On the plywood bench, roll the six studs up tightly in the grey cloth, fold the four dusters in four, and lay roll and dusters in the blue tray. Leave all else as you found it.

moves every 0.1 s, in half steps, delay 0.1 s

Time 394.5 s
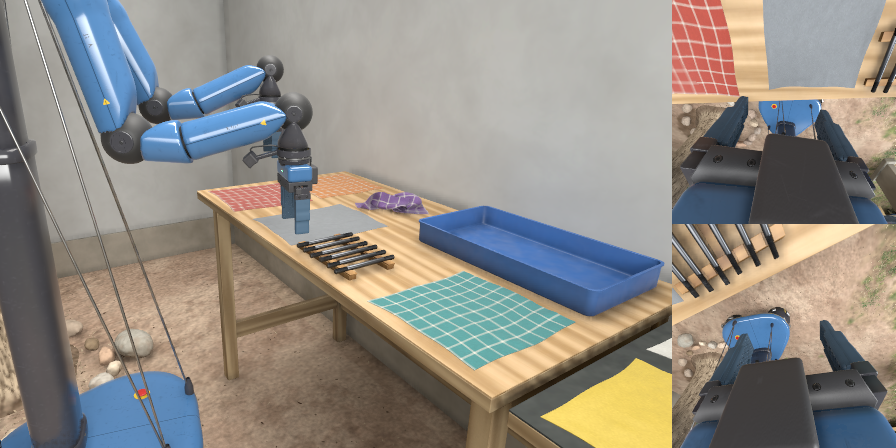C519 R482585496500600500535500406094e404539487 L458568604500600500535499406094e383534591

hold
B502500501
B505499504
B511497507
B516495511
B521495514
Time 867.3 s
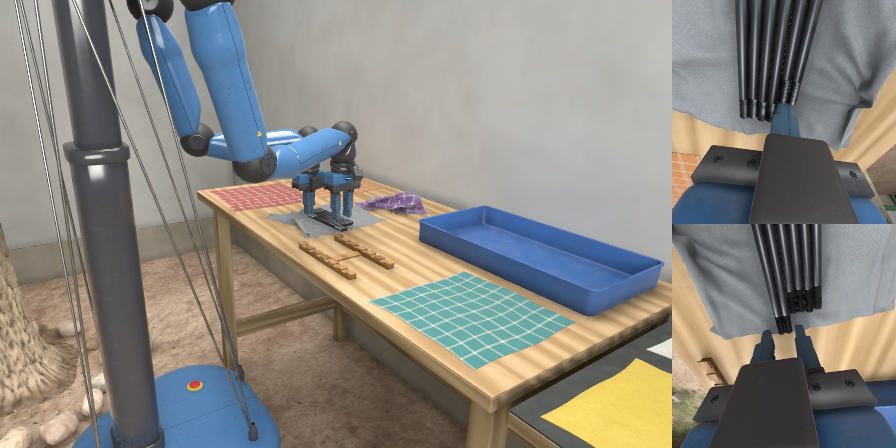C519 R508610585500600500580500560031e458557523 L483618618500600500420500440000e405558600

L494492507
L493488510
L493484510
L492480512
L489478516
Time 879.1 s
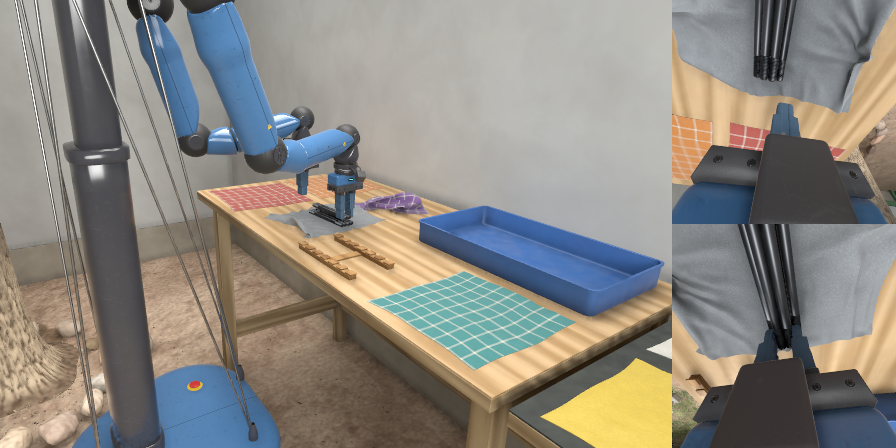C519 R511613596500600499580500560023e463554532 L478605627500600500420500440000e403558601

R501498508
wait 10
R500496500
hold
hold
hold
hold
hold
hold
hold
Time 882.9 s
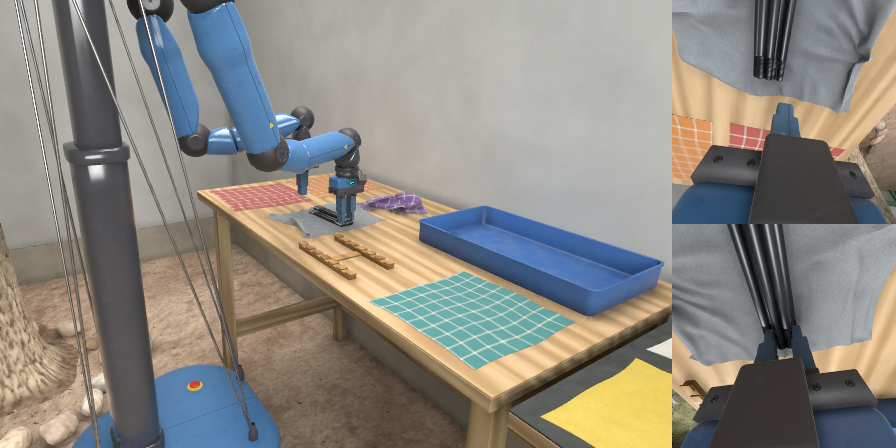C519 R512616597500600500580500560023e464553533 L478605627500600500420500440000e403558601

hold
hold
R500498500
hold
hold
hold
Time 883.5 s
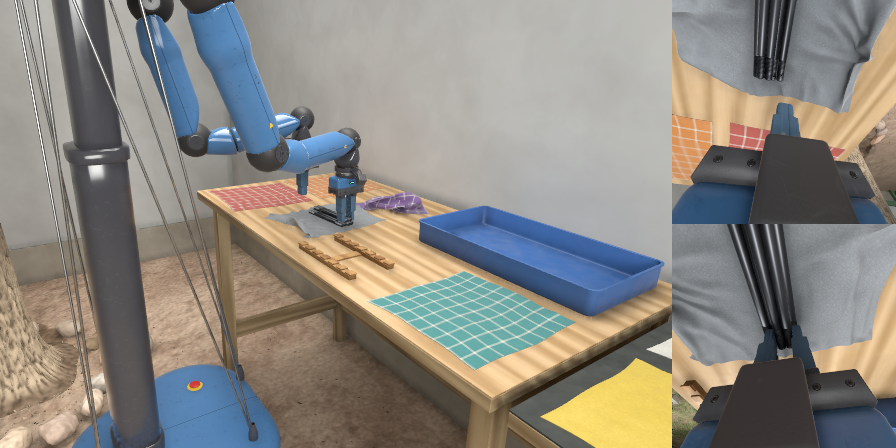C519 R511616597500600500580500560023e464553533 L478605627500600500420500440000e403558601

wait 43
R500498500500500500510
hold
R500498500500500500503
hold
hold
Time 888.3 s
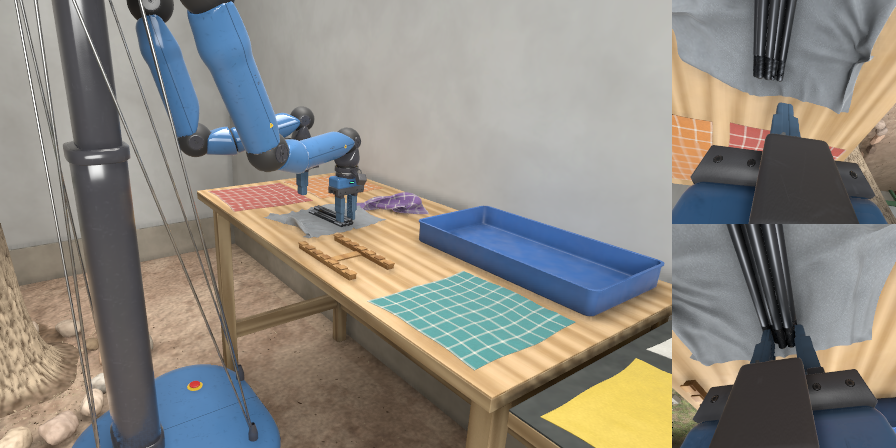C519 R512616597500600499580500560033e464553534 L478605627500600500420500440000e403558601

hold
R499500498501500502504
hold
R499500498500500500505
hold
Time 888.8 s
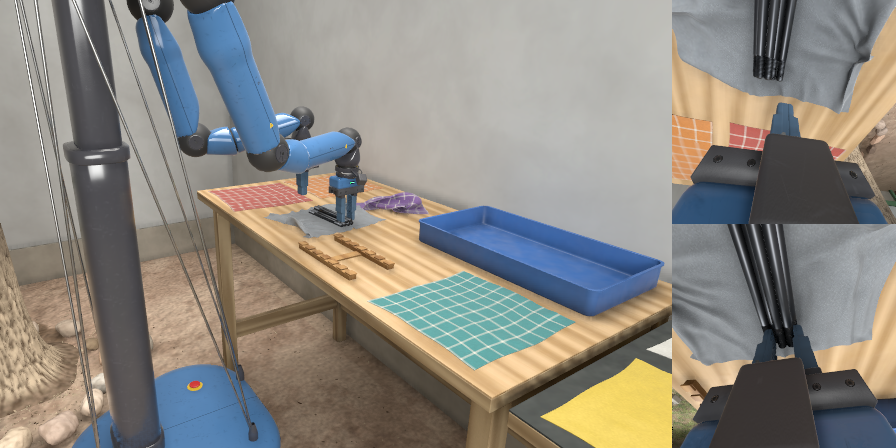C519 R512616597500600500580500560027e464553533 L478605627500600500420500440000e403558601

R498500501
R498498501
R500494500
R500488500
R500484500
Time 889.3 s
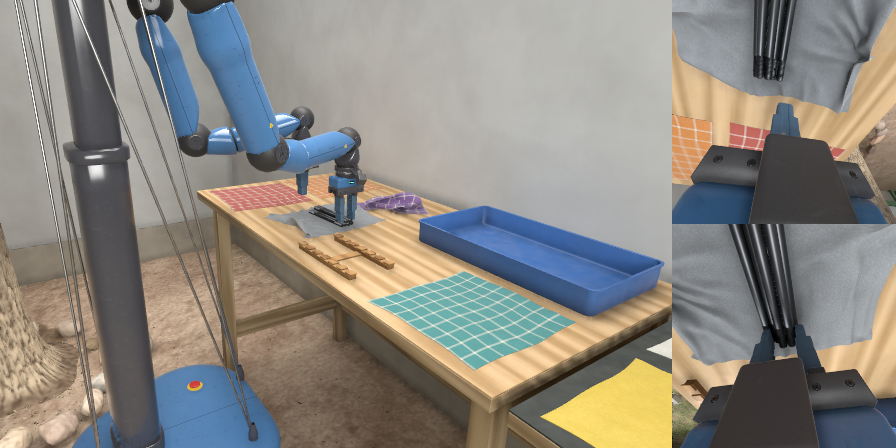C519 R511615597500600500580500560031e464553533 L478605627500600500420500440000e403558601

R500482500
R500480500
R500482500
R500484500
R503486501
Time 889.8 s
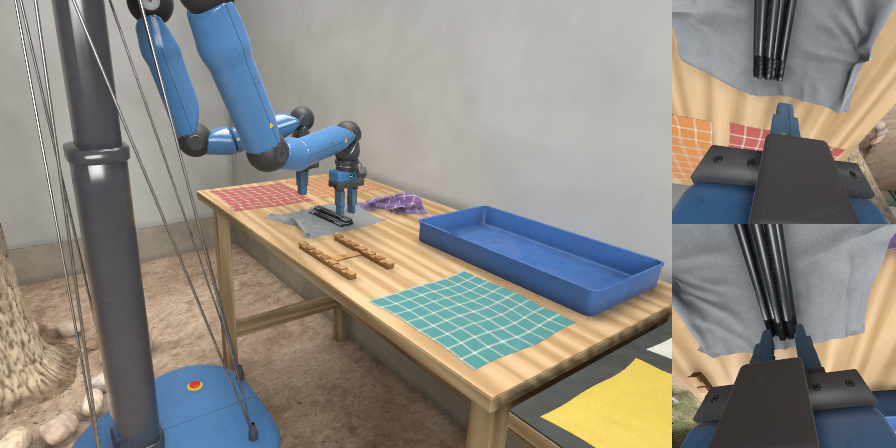C519 R511611597500600500580500560031e464553533 L478605627500600500420500440000e403558601

R507490501
R512492503
R518492505
R523492507
R527492508
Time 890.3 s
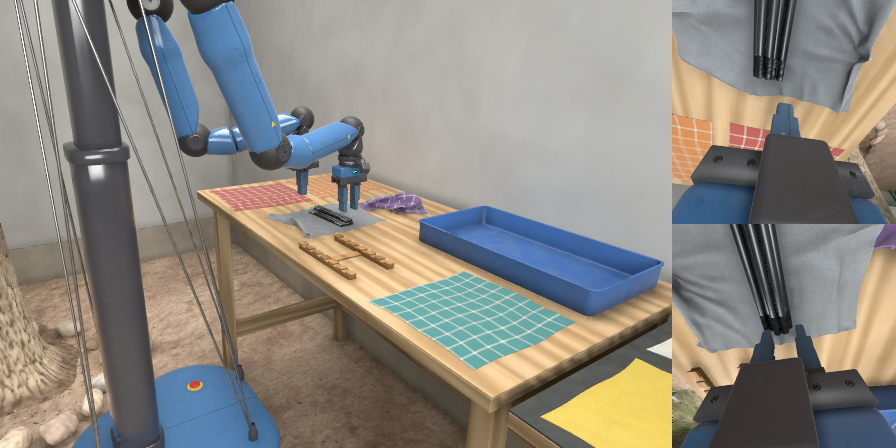C519 R514608598500600500580500560031e466552535 L478605627500600500420500440000e403558601

R530492509
R530492509
R530494509
R527496508
R525496507
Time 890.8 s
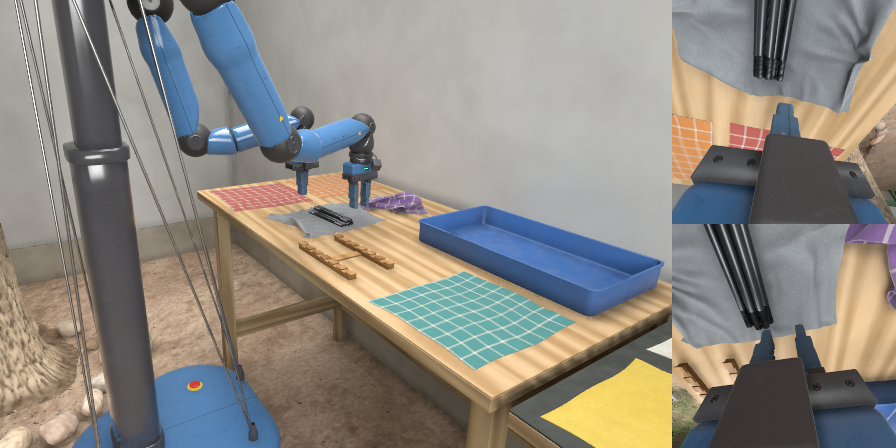C519 R522606600500600500580501560031e471548539 L478605627500600500420500440000e403558601

R522498506
R515498504
hold
hold
hold
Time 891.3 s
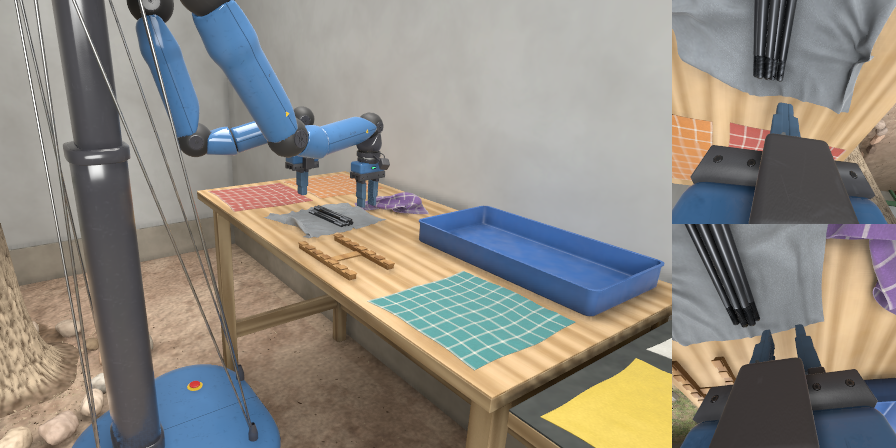C519 R527606602500600500580500560031e475546542 L478605627500600500420500440000e403558601

hold
hold
R498498501
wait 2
L500500500500500500510
R501502502 L506500504500500500506
R503502503 L514498507500500500508
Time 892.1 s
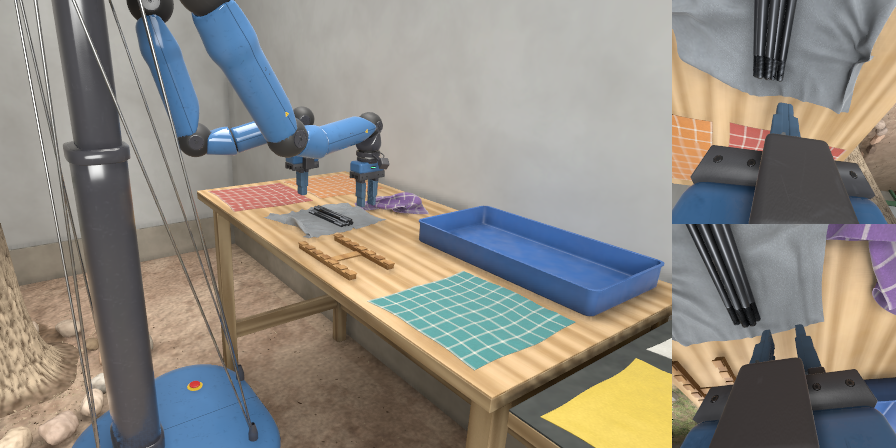C519 R527605602500600500580500560031e474546542 L478605628500600500420500440000e403558601

R504502505 L522498510
R506504504 L528500514500500500512
R506506504 L531500515
R507506506502500499500 L533498516500500500516
R507506506 L533498516
